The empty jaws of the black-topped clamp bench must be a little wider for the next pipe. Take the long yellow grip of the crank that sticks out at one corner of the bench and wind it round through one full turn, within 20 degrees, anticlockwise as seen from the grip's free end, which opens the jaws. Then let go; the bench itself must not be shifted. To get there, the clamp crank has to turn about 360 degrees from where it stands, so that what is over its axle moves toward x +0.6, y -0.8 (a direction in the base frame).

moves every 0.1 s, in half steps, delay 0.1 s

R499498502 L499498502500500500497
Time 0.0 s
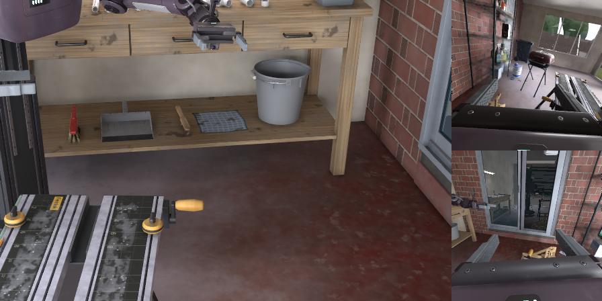C528 R401633572594507535535486407110e292645608 L503651680531507405406490468110e414645783

L497498490502498507500
L493496472506494515493
L491496453510492523500
R497500500 L490496440513490530495
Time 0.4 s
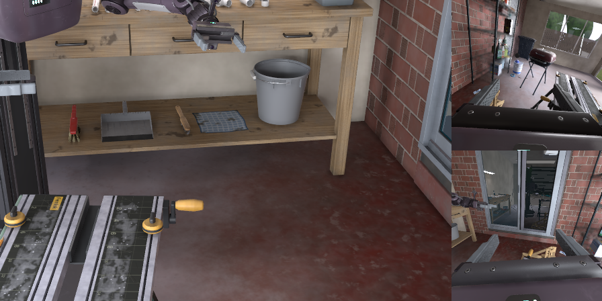C528 R401633572594507535535486407110e292645608 L502651676533513406408484465103e415646783

L488498436514488531500
L487500435513488532496
L487502435515490534500
L485504436515488534495
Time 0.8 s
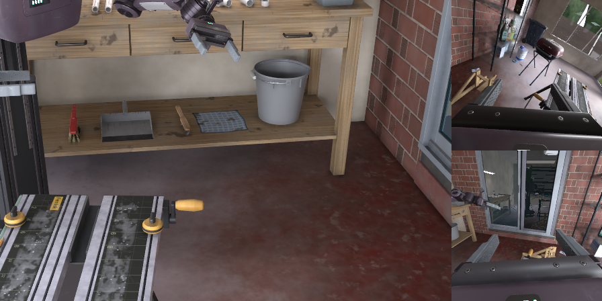C528 R401634571594507535535486407110e292645608 L500651661535531412417466455094e426647779

L485506436515488534500e581504449
L485506436513488532496e581508433
L487508438514488531500e577506421
L484510438515490534496e574504408
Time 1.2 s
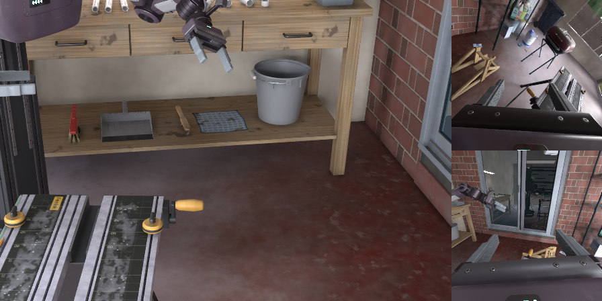C528 R401634571594507535535486407110e292645608 L497653646533549419433452444085e444648768

L484508438515490534500e567502398
L484510438513488532495
L483512437513488532500e556484399
L483512437515488534496e560464407
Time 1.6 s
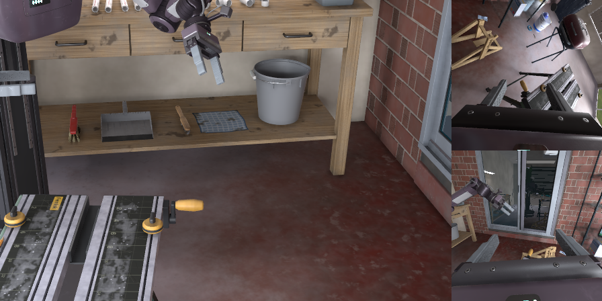C528 R401634571594507535535486407110e292645608 L494656632525565428451444433076e458648747

L484512438515488534500e554452415
L483514440515488534495e546448419
L483516440513488532500e537446420
L483516440513488532496e529446422
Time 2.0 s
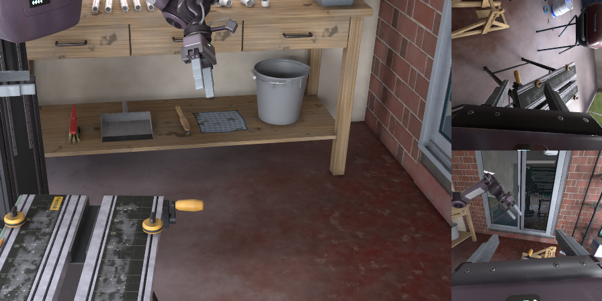C528 R401634571594507535535486407110e292645608 L490659617513577438473443423067e469639728

L482516441513490532500e522444421
L482518441513490532497e513444420
L484516448513490530500e507446428
R499498504 L487512460510492523500e501456443
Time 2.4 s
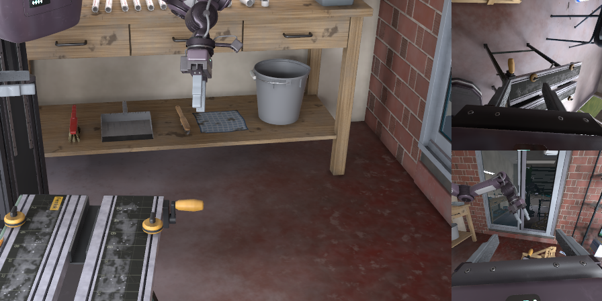C528 R401634571594507535535486407110e292645608 L487664603497585447493447415060e474627711

L493506480505494514500e499474464
L496500495
hold
hold
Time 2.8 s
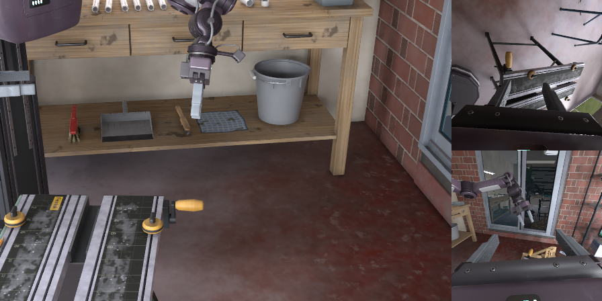C528 R401634571594507535535486407110e292645608 L485665599492586450501450413060e475621703

hold
hold
hold
hold
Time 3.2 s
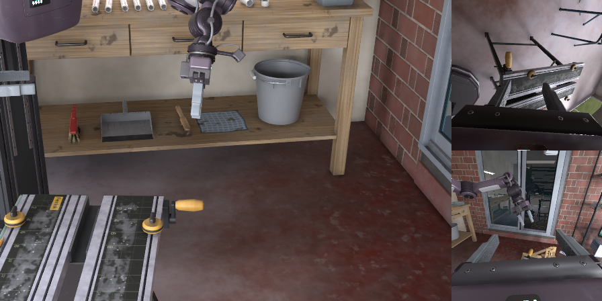C528 R401634571594507535535486407110e292645608 L485665599492586450501450413060e475621703

L499496504
hold
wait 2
R500502503 L499502502
R499512504e501512496 L498512503e499510494
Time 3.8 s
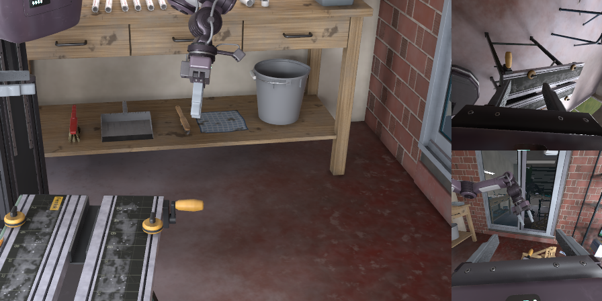C528 R401634571594507535535486407110e292645608 L485665599492586450501450413060e475621703

R498524503e501526496 L499524504e499526494
R499534502e502538497 L500534503e499536494
R500542503e502540497 L499544502e498540496
R499548504e500538497 L499548504e500542497
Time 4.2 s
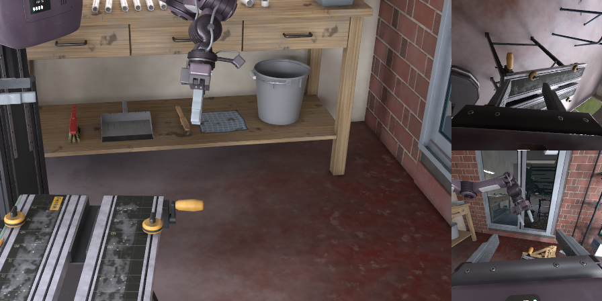C528 R401639571594507535535486407110e292650608 L485670599492586450501450413060e475626703

R499546504e500538497 L499544504e500542497
R499540504e501540496 L498540503e498540496
R500538503e504540495 L499538502e499538494
R499534502e502538494 L500536503e499536494
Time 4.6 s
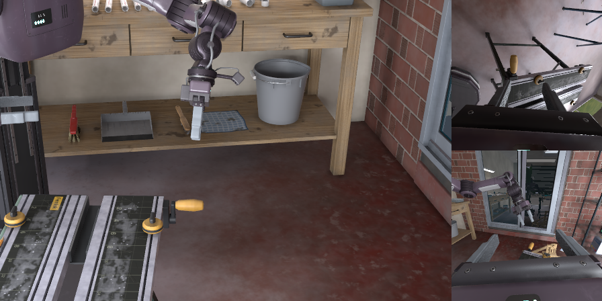C528 R401650571594507535535486407110e292659608 L485681599492586450501450413060e474636704

R499536502e501538496 L500536503e499538494
R499538504e501540496 L499538504e498538496
R499538504e502540497 L498538503e500538497
R499536504e501538496 L498536503e499536494
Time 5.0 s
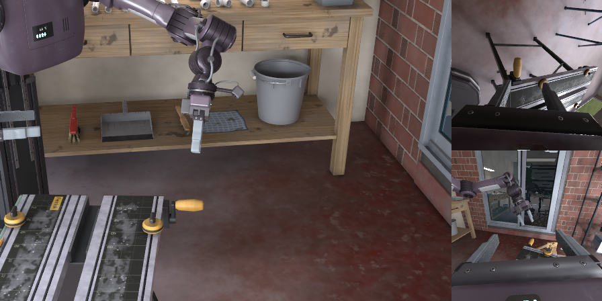C528 R401658571594507535535486407110e292668608 L485690599492586450501450413060e474645703

R500536503e501538496 L500536503e499538494
R499536502e501540496 L500536503e499538494
R499536502e502540497 L499538502e501538496
R499536504e502540497 L498536503e501536496
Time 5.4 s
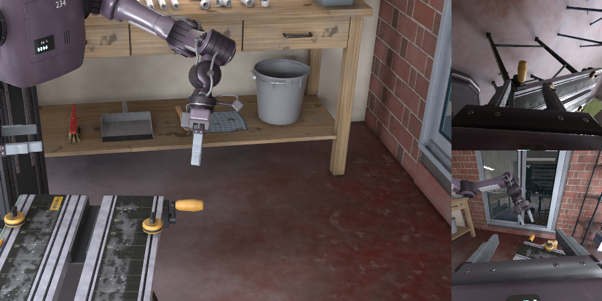C528 R401667571594507535535486407110e292677608 L485698599492586450501450413060e474653703

R499528504e502540494 L499528504e501534496
R500516503e502530494 L500516503e499524494
L500504503
hold
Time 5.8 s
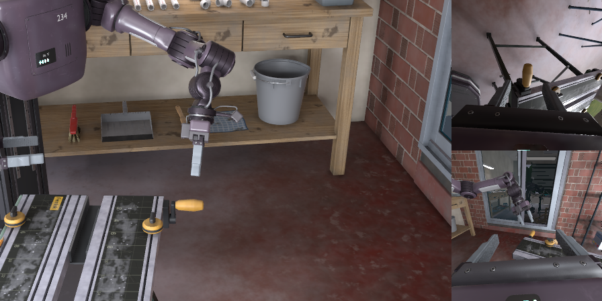C528 R401673571594507535535487407110e292685608 L485705599492586450501450413060e475661703

R498500503
hold
hold
L498520489500500500496e498494489
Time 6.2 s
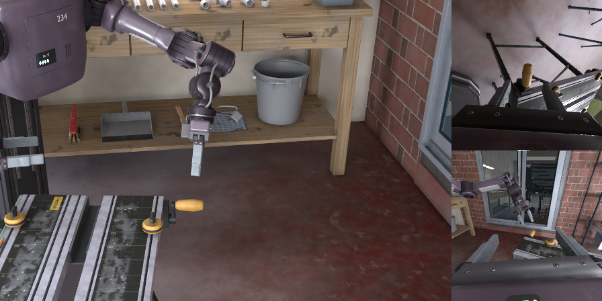C528 R401673571594507535535486407110e292685608 L485705599492586450501450413060e475661703

L496542475e496492479
L496554469
L497556468500502500500
L497554470500500500496
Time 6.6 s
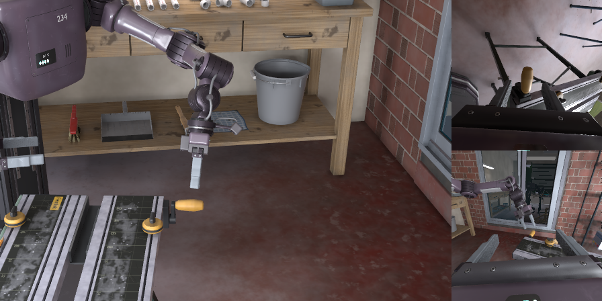C528 R401674571594507535535486407110e292685608 L485713594492586450501450413056e474660700

L496546475
L495536484500500500496
L496522489
L498510496498500499496
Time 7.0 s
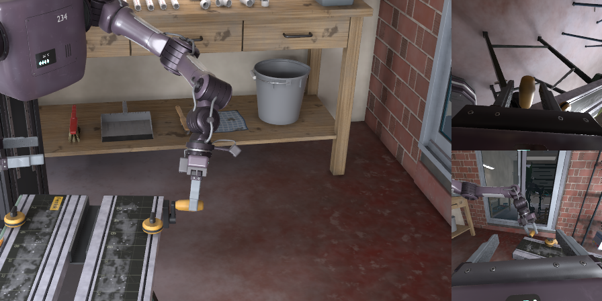C528 R401674571594507535535486407110e292685608 L484723588491587451501451413048e470662693

hold
L500498503500500500496
L499498502500500500500
L498498503500500500496
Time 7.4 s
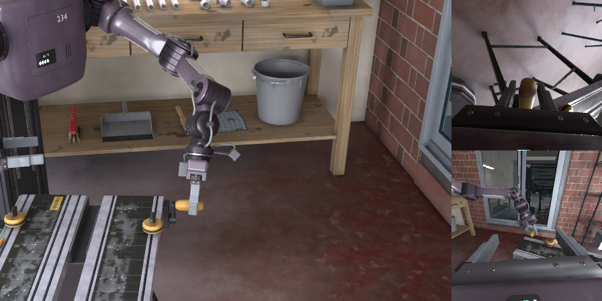C528 R401674571594507535535486407110e292685608 L484725587491587451500450413040e469663693

hold
L500496503500500500496
hold
L499498502498500499496
